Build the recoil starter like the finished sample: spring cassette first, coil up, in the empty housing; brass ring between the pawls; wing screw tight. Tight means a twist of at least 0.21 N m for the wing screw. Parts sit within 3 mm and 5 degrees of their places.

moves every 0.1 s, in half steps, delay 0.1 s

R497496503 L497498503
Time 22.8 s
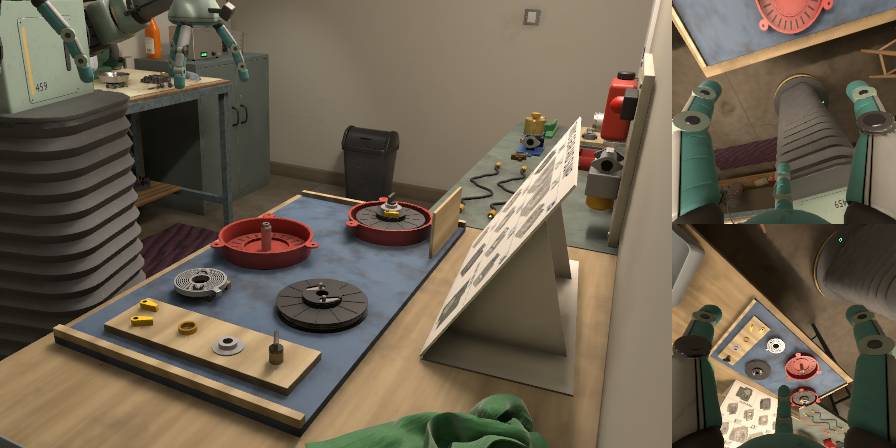C522 R399531439500600500520500598142t500418647i571541647m429541647e330480427 L438541522500600500481500402142t500582647i571459647m429459647e434495592

B503501500
B512502500
R500498503 B524504500
B535505500
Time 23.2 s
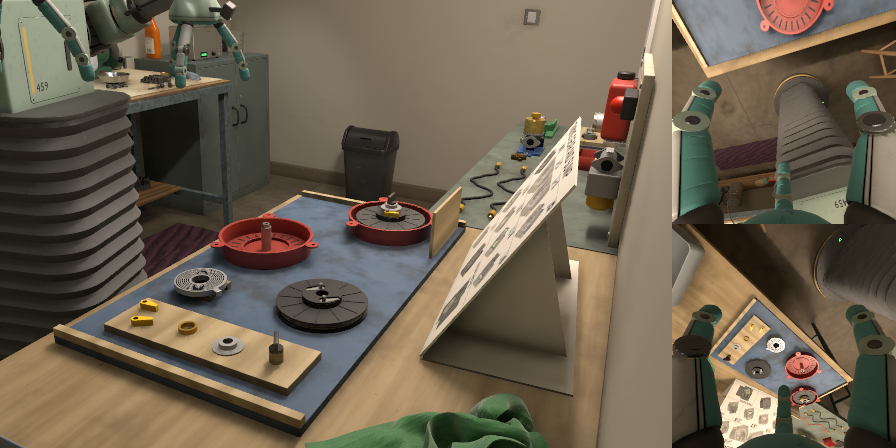C522 R400530439501600500520500598142t500418647i571541647m429541647e331480427 L440541523500600500481500402142t500582647i571459647m429459647e436495592

B544507500
B549508500
B551509500
B547508500
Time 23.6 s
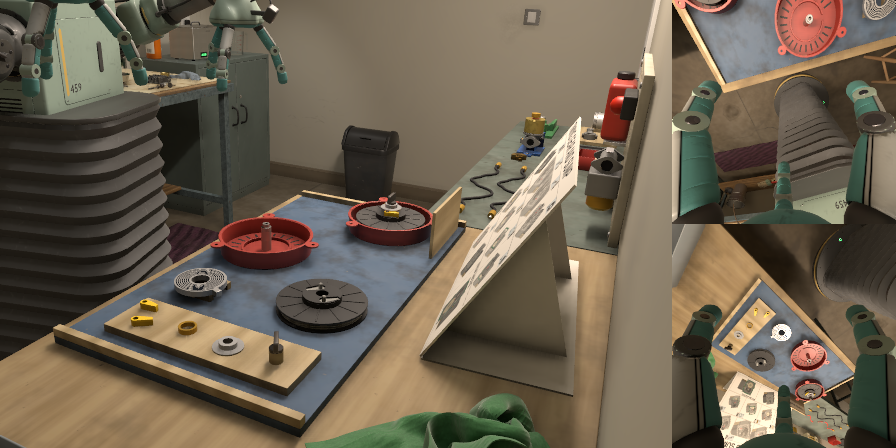C522 R420531438500600500520500598142t500418647i571541647m429541647e349480426 L460542522500600500481500402142t500582647i571459647m429459647e452495591

B541507500
B532505500
B521503500
hold
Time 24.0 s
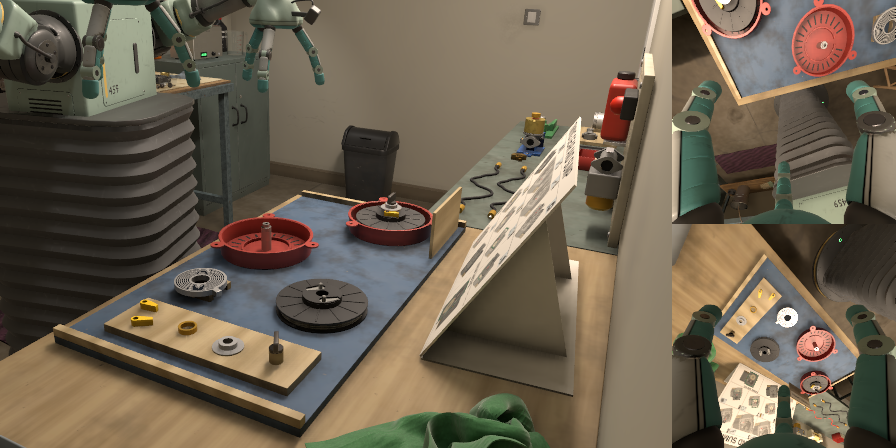C522 R437531438500600500520500598142t500418647i571541647m429541647e366481425 L476542521500600500481500402142t500582647i571459647m429459647e471495591

hold
hold
hold
hold
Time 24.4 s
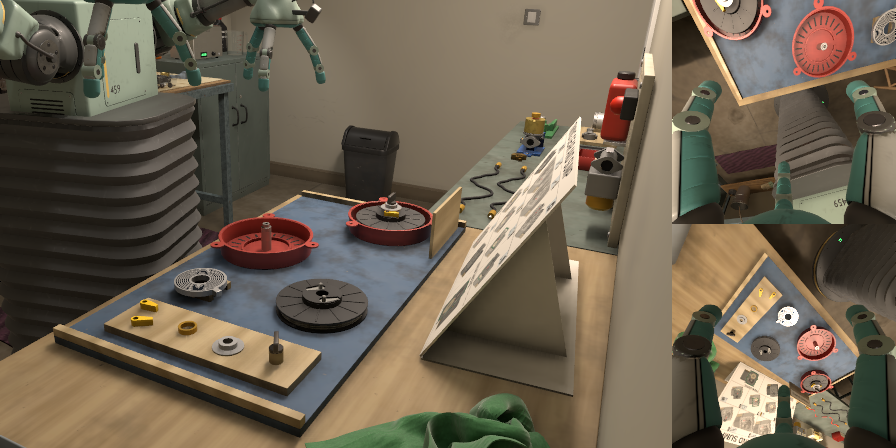C522 R435531438501600500519500598142t500418647i571541647m429541647e366481425 L474541521500600500481500402142t500582647i571459647m429459647e471495591

hold
hold
hold
hold
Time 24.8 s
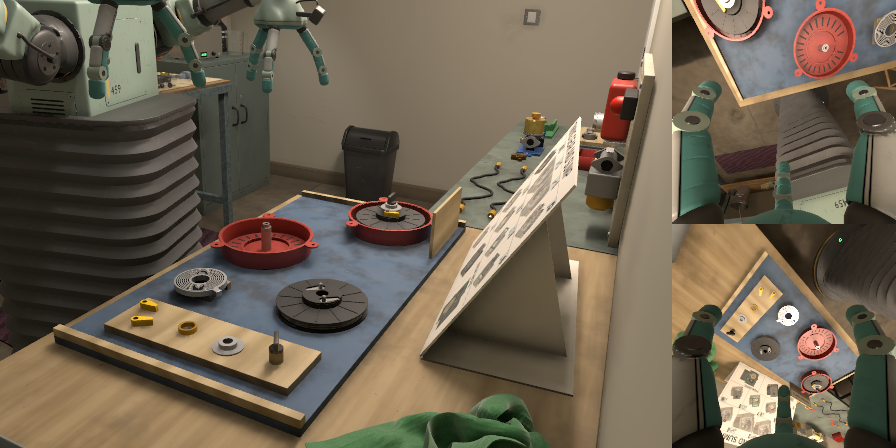C522 R437531438500600500519500598142t500418647i571541647m429541647e367480425 L476542521500600500481500402142t500582647i571459647m429459647e471495591

L495496503
hold
R497498500
R495500493500498500500
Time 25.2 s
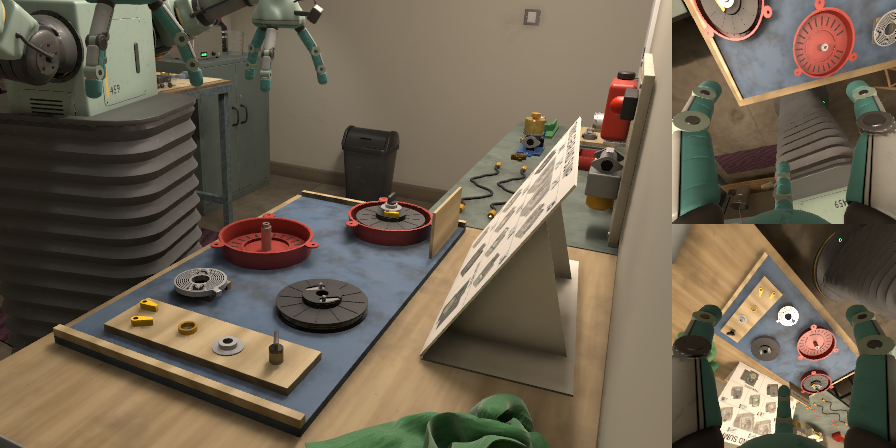C522 R436531438500600500520500598142t500418647i571541647m429541647e367481425 L475541521500600500481500402142t500582647i571459647m429459647e471495591

R488504487501496498500
R480506480501494498500
R473510474501490496500e474516490
R468512470501488496500e468518491
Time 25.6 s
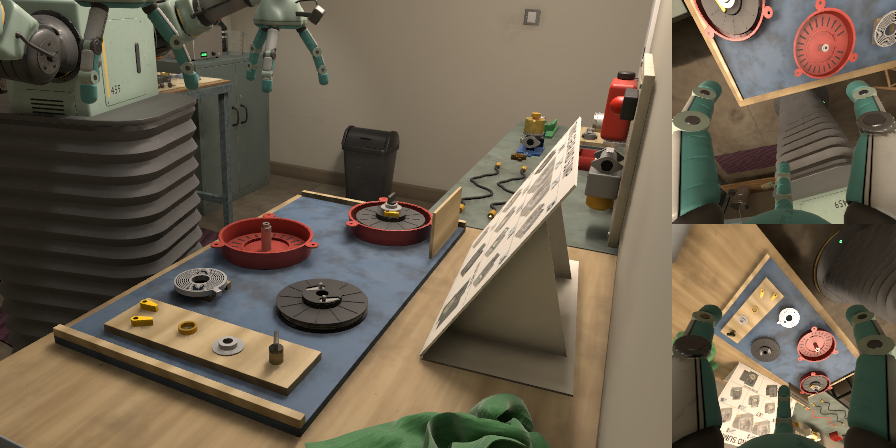C522 R434532435501600501516499599142t500418647i571541647m429541647e364483424 L476542521500600500481500402142t500582647i571459647m429459647e471495591

R465518467503486497500e464524490
R462524464503484497500e464532487
R461532463505480497500e462542483
R461538463505476494500e460548481
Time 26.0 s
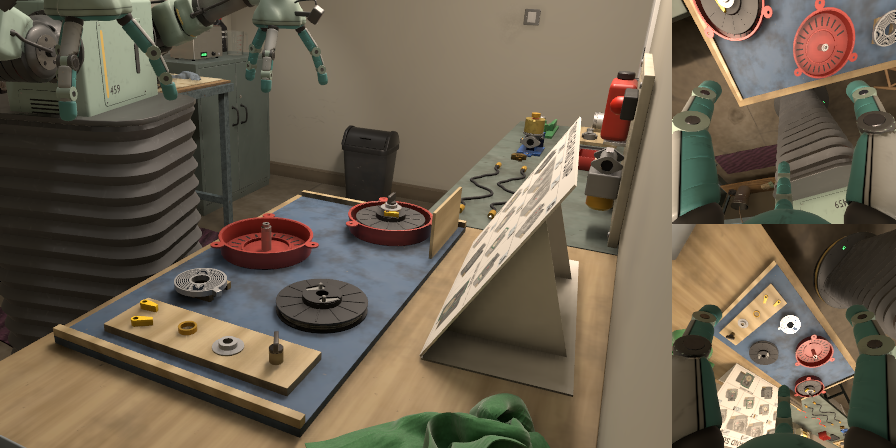C522 R428537428503600503507496600142t500418647i571541647m429541647e356488422 L476542521500600500481500402142t500582647i571459647m429459647e471495591

R462546467507472495500
R466552473507468495500
R470560479507462495500
R475564486508458494500e479574479
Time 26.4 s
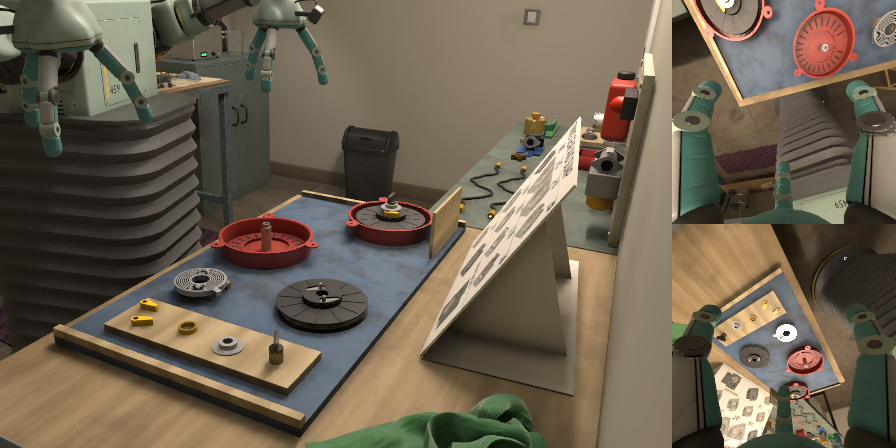C522 R422546423505599509488492599142t500418647i571541647m429541647e349499418 L476542521500600500481500402142t500582647i571459647m429459647e471495591

R484570494509454492500e487580478
R492572503509450492500e498586477
R502574513508444491500e507582480
R511572520506440490500e520582480
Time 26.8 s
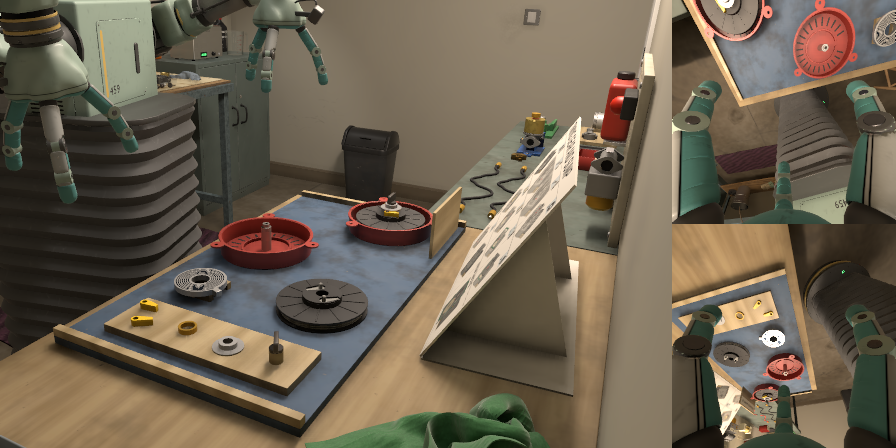C522 R421557422507599516463488592142t500418647i571541647m429541647e347509415 L476542521500600500481500402142t500582647i571459647m429459647e471495591

R520570528505436488500e529576482
R529566536504434490500e540574482
R535560542502430489500e553566485
R541552547499428489500e560562489
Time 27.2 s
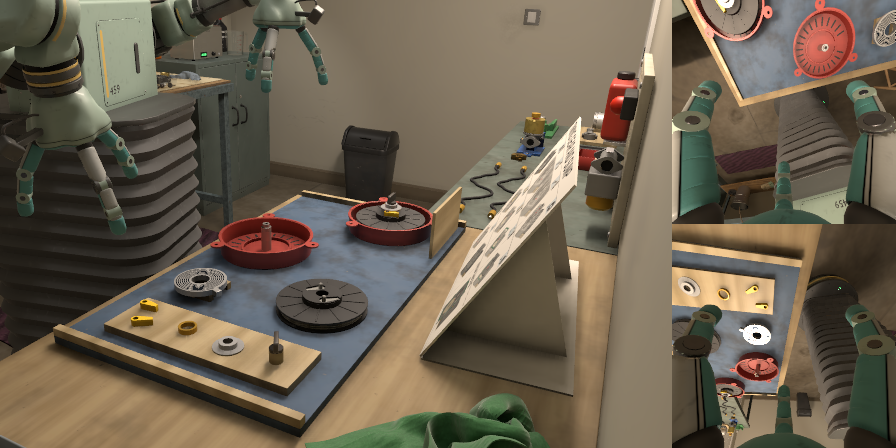C522 R425571427505597522427489567142t500418647i571541647m429541647e353525412 L476542521500600500481500402142t500582647i571459647m429459647e471495591

R546542548498426487500e565550490 Le498500493
R547536549495426488500e570542492
R552526550493426486500e575530494
R552522553489422488500e581520496
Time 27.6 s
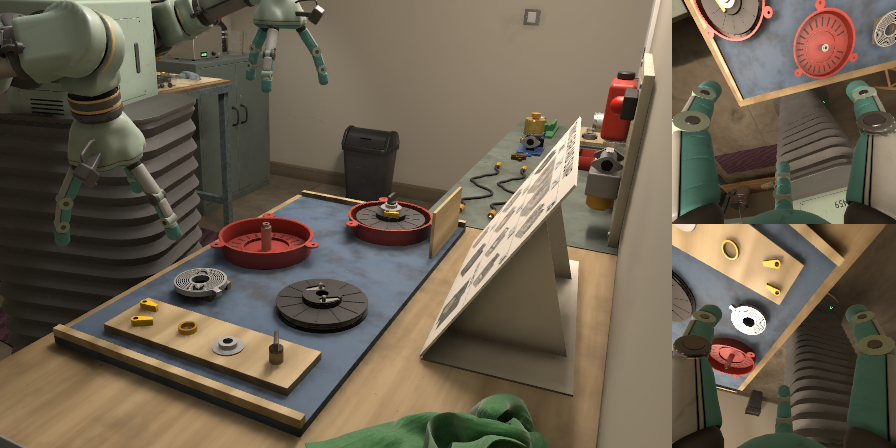C522 R434578435502598522405496529142t500418647i571541647m429541647e364532411 L476542521500600500481500402142t500582647i571459647m429459647e471495591

R547512546488430489500e575508499
R542506540487434491500e571496501
R538502536488438492500e565494504
R533498532487442494500e560488504
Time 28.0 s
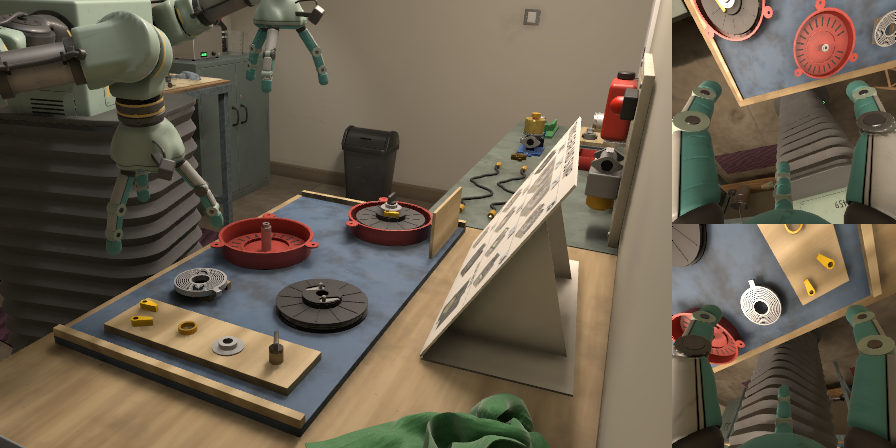C522 R441580442500599516400501493142t500418647i571541647m429541647e373533411 L476542521500600500481500402142t500582647i571459647m429459647e471495591

R530496529486448495500e556484506 Le500500494
R527494524486452495500e551482505
R524492518487458497500e544480507 Le500502494
R519490514489464498500e536480507
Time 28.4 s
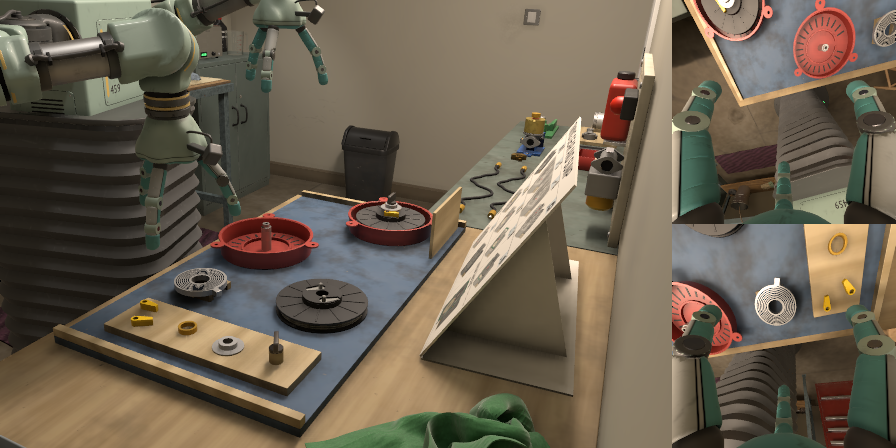C522 R446580446499600508407502462142t500418647i571541647m429541647e382530412 L476542521500600500481500402142t500582647i571459647m429459647e471495591

R516490512489470498500e532484506
R511490509491478498500e526488507
R506492508493484499500e516490503
R503494505496490499500
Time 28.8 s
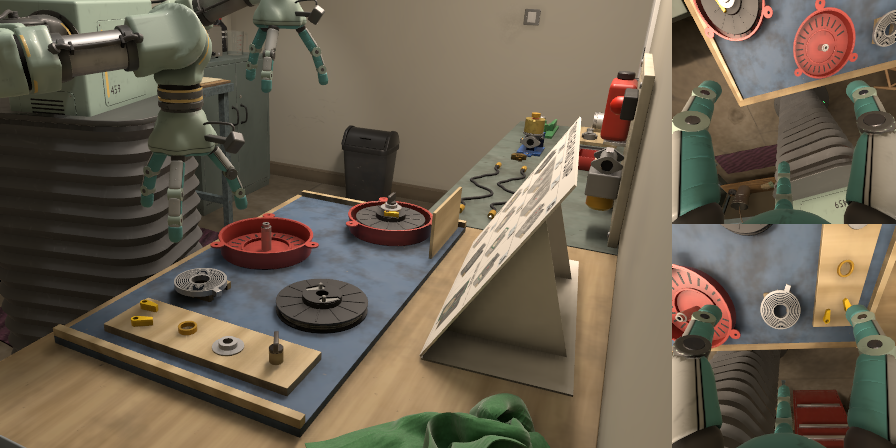C522 R449579447500600501415501447142t500418647i571541647m429541647e388527413 L476542521500600500481500402142t500582647i571459647m429459647e471495591

hold
hold
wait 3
R496494505
hold
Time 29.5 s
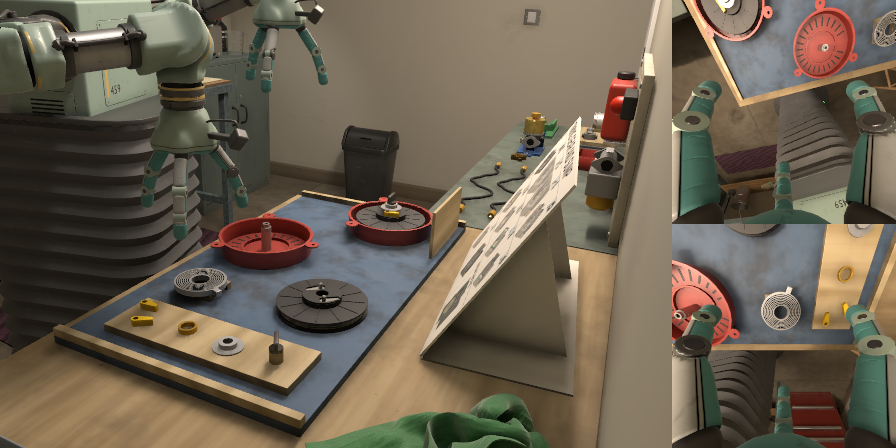C522 R450579447500600500417500444142t500418647i571541647m429541647e389526413 L476542521500600500481500402142t500582647i571459647m429459647e471495591

hold
hold
R499504504t500502500i498499500m502499500 L509500526
R499510504t500511500i491495500m509495500 L522502554
R499518504500502500500t500512500i490494500m510494500 L540504588
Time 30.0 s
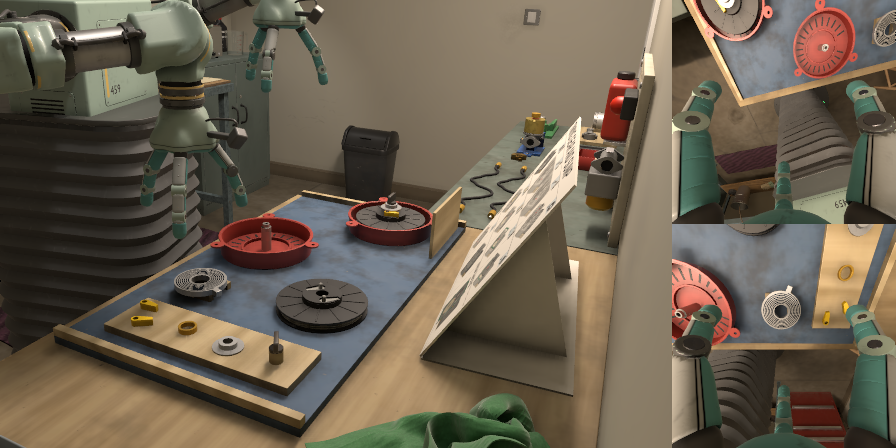C522 R450579447500600500417500444142t500420647i569540647m431540647e389526413 L476542523500600500481500402142t500582647i571459647m429459647e472495594

R499518504t500510499i491495499m509495499 L550504610
R497518503500504500500t500507499i491495499m509495499 L557506624
R497516503t500505500i490494500m510494500 L555506625
R496518502500504500500t500505500i495497500m505497500 L550504616e499514595
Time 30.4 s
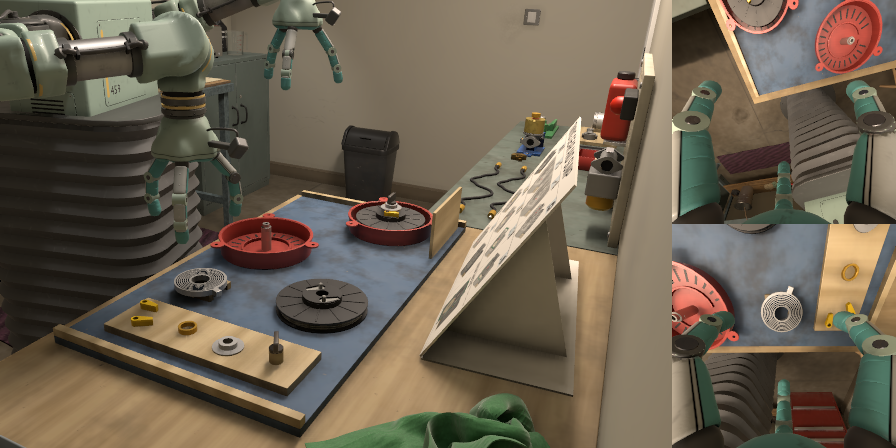C522 R450582448500600500417500445117t500433646i557533647m443533647e389528413 L484543538500600500481500402142t500582647i571459647m429459647e473495607

R499518502t500506500i495497500m505497500 L544502599
R499518502500504500500t500506500i499500500m501500500 L533502574
R499518502t500505501i487493500m513493500 L523502552
R499518502500504500500t500499500i499499500m501499500 L512500529
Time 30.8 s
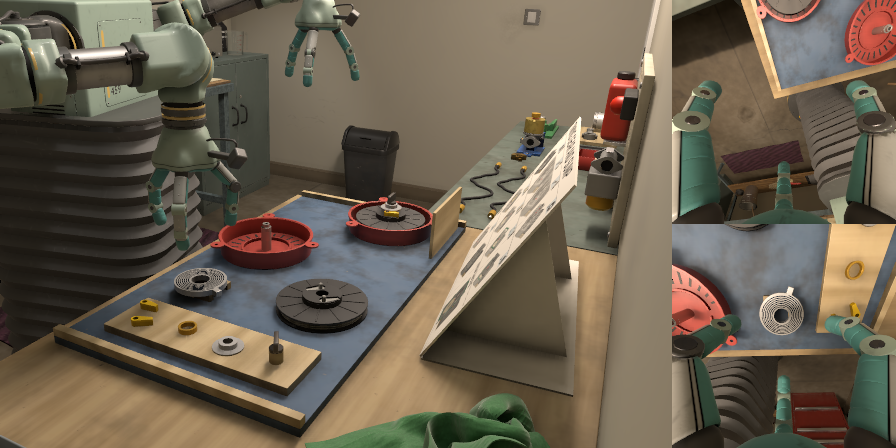C522 R450586448500600500416500446102t500440646i551529646m449529646e388529413 L492544556500600500481500402142t500582647i571459647m429459647e473497623

R499518502498504499500t500502500i496497500m504497500
R499518502i504502500m496502500
R497518503500504500500t500502500i503502500m497502500
R497518503500504500500
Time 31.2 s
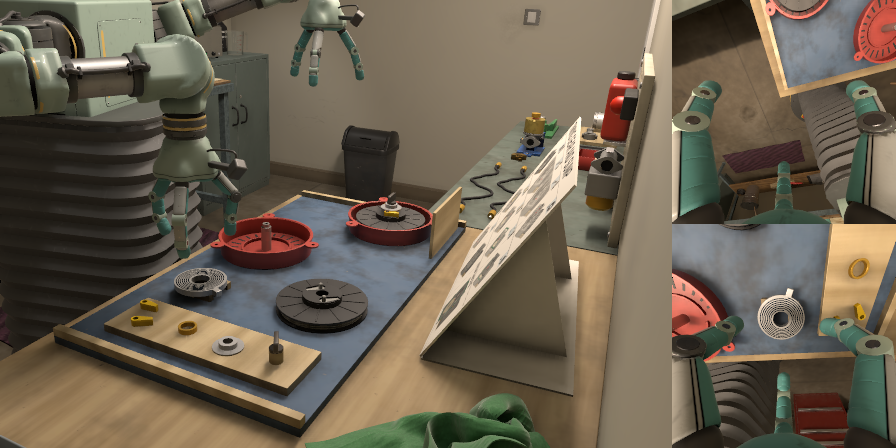C522 R450589448500600500414500449094t500442647i546527647m454527647e388531413 L494544559500600500481500402142t500582647i571459647m429459647e472497626

R497518503
R497518503
R499518502500502500500
R499518502
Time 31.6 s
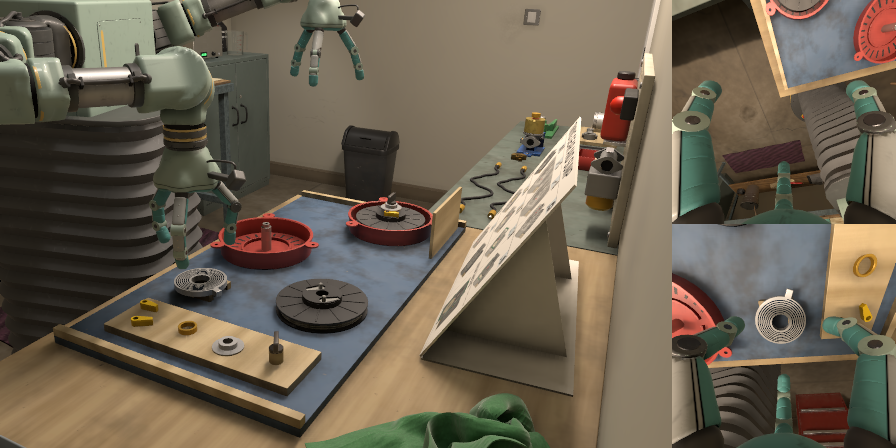C522 R450594448500600500413500450098t500443647i549528647m451528647e388533413 L494544559500600500481500402142t500582647i571459647m429459647e472497626

R499516502
R497510503
hold
hold
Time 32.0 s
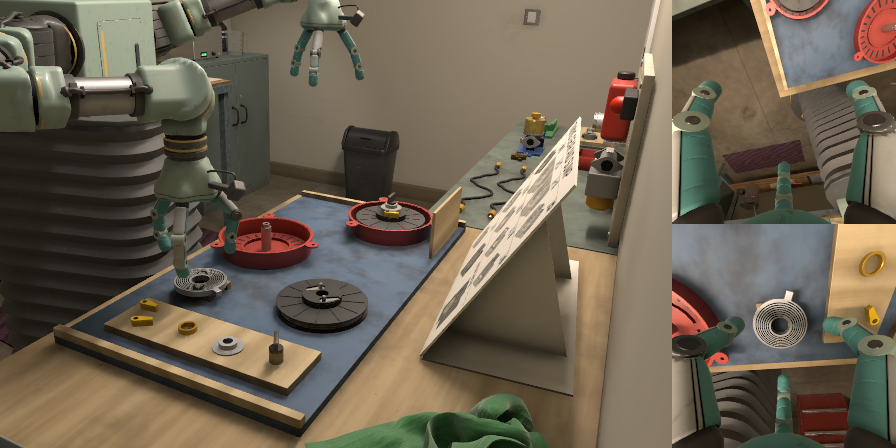C522 R450596448500600500413500451098t500443647i549528647m451528647e388534413 L494544559500600500481500402142t500582647i571459647m429459647e472497626

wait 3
L496496505
L495496506
hold
hold
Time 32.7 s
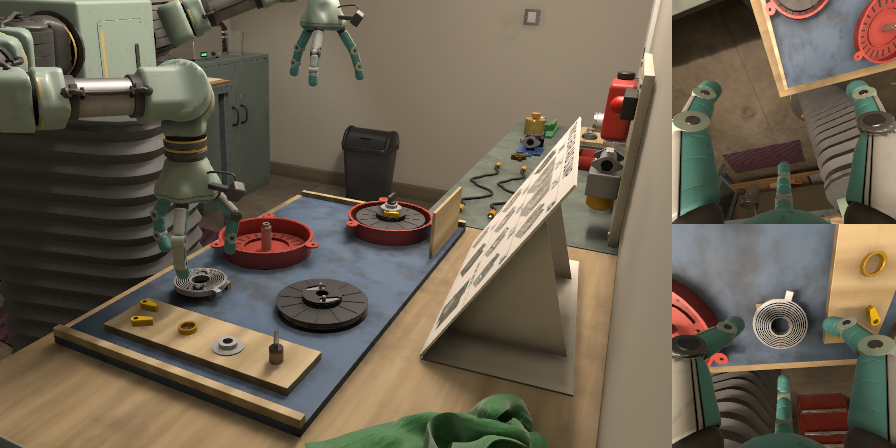C522 R449597448500600500413500451098t500443647i549528647m451528647e388534413 L494544560500600500481500402142t500582647i571459647m429459647e472497626

hold
hold
R503510503
R507522504
R509540505
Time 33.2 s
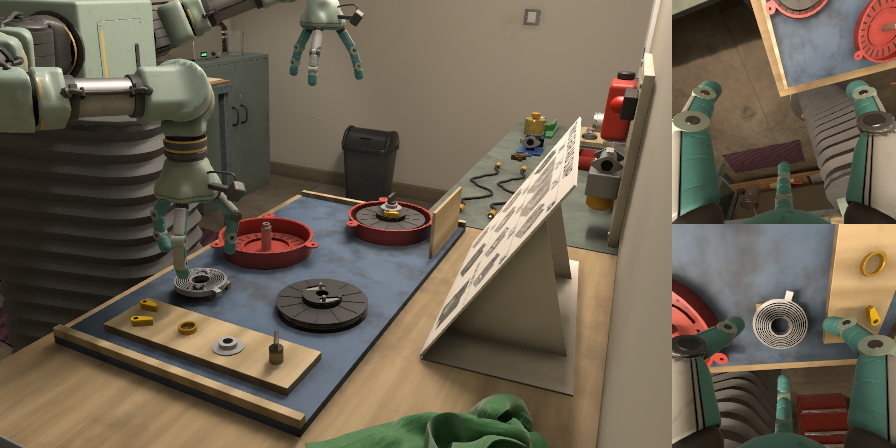C522 R450597448500600500413500451098t500443647i549528647m451528647e388534413 L494544560500600500481500402142t500582647i571459647m429459647e472497626

R510546506498502499500
R506542505
R503532503
R499520502
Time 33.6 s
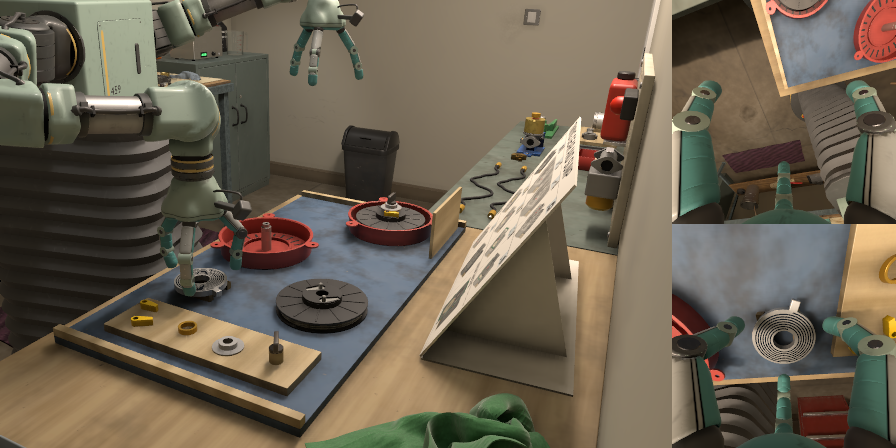C522 R452605448500600500413500452098t500443647i549528647m451528647e391538414 L494544560500600500481500402142t500582647i571459647m429459647e472497626

R499512502
hold
hold
hold
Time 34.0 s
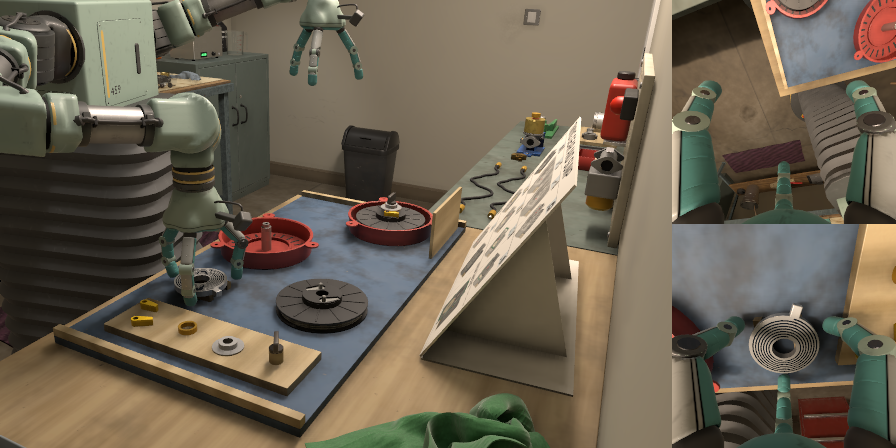C522 R452608448500600500412500452098t500443647i549528647m451528647e391538414 L494544560500600500481500402142t500582647i571459647m429459647e472497626

Rt500505500i497498500m503498500
Rt500513500i490494500m510494500
Ri490494500m510494500
Rt500509500i490494500m510494500
Rt500501500i498499500m502499500
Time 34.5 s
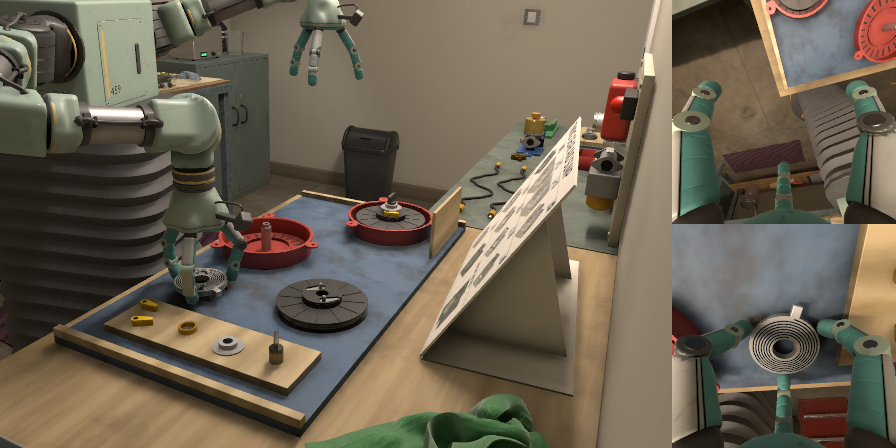C522 R452608448500600500413500452079t500453647i542524647m458524647e391538414 L494544560500600500481500402142t500582647i571459647m429459647e472497626

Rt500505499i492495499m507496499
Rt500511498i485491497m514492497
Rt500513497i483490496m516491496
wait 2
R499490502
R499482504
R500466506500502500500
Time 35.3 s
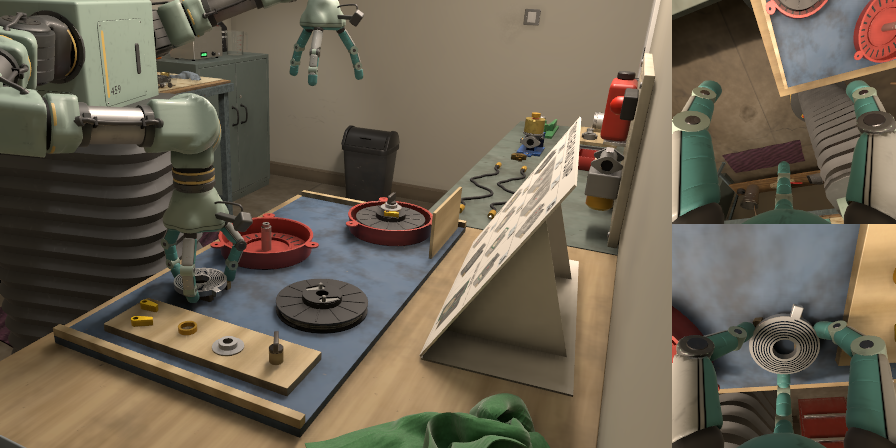C522 R452608448500600500413500452074t500455646i540523647m461522646e391538414 L494544560500600500481500402142t500582647i571459647m429459647e472497626

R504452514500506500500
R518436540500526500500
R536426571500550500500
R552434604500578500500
